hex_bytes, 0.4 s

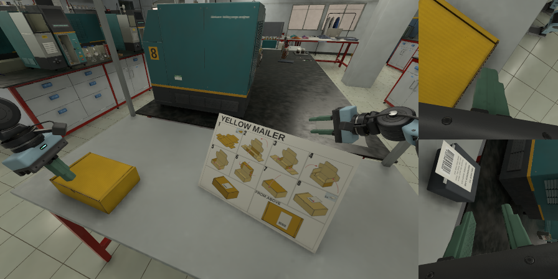R 394 323 519, -48 48 74, -26 -88 40, 36. L -401 362 308, 26 96 1, 2 0 -100, 0. Base. Camera 1394, 0 60 80, 100 0 0

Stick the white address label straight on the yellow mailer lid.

8294CB9DB7F27F680BAC2800800800800800800FF4800800800
